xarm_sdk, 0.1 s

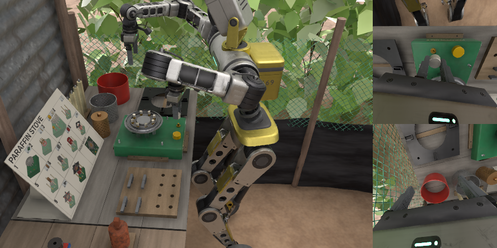R 423 -363 236, 0 0 -100, 19 98 0, 110. L 252 -50 113, 0 0 -100, 42 91 0, 26. Base. Camera 363 1114 947, -10 -79 -60, -99 13 0
right.set_servo_cartesian([423.2, -363.3, 235.8, 179.8, 0.0, 169.1])
right.set_gripper_position(850)
left.set_servo_cartesian([252.0, -49.7, 112.9, 179.9, 0.0, 155.5])
left.set_gripper_position(204)
base.move(0.0, 0.0, 0.0)

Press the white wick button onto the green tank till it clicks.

right.set_servo_cartesian([423.3, -363.1, 235.9, 179.8, 0.0, 169.1])
left.set_servo_cartesian([247.4, -54.0, 93.9, 180.1, 0.0, 155.5])
left.set_gripper_position(155)
